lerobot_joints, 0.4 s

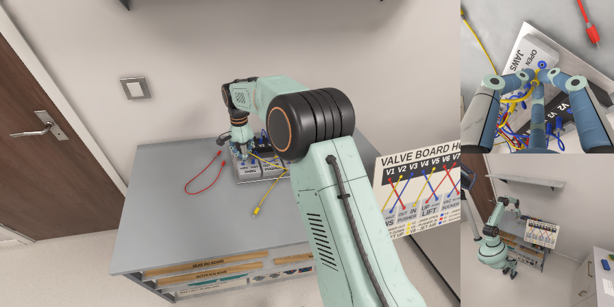R joints -12 43 67 -7 73 12, 556 98 951, -17 -12 -98, 98 3 -18, 7, tips 0 -12 146, 8 4 146, -11 8 147. Torso joints 274. Base. Camera 52 202 1523, 67 -7 -74, -10 -99 0
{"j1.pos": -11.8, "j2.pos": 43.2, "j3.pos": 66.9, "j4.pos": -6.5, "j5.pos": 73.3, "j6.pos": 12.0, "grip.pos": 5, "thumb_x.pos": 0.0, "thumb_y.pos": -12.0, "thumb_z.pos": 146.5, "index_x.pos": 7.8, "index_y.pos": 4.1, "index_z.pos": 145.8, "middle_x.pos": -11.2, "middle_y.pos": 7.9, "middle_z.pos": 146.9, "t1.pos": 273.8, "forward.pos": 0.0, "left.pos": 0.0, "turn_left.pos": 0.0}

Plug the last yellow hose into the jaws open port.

{"j1.pos": -11.8, "j2.pos": 43.3, "j3.pos": 67.0, "j4.pos": -6.5, "j5.pos": 73.0, "j6.pos": 11.9, "grip.pos": 0, "thumb_x.pos": 0.0, "thumb_y.pos": -1.2, "thumb_z.pos": 140.8, "index_x.pos": -4.4, "index_y.pos": -2.6, "index_z.pos": 137.8, "middle_x.pos": 2.6, "middle_y.pos": -3.2, "middle_z.pos": 138.2, "t1.pos": 273.7, "forward.pos": -0.1, "left.pos": 0.0, "turn_left.pos": 0.0}
